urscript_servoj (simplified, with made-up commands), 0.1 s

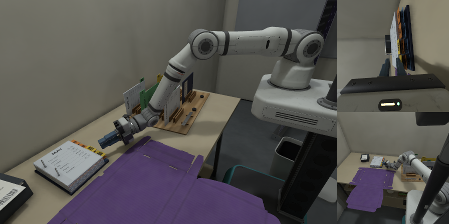R joints -37 81 69 144 54 -78, 643 575 72, 40 90 -18, 1 -20 -98, 17. Torso joints 596. Base. Camera 125 904 535, 46 -73 -51, -86 -51 -3
servoj([-0.6484, 1.4142, 1.1972, 2.5098, 0.9422, -1.3559])
rq_move(214)
set_torso([0.596])
set_base([0.000, 0.000, 0.0000])

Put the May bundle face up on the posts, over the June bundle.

servoj([-0.6343, 1.3504, 1.2796, 2.4543, 0.9592, -1.3792])
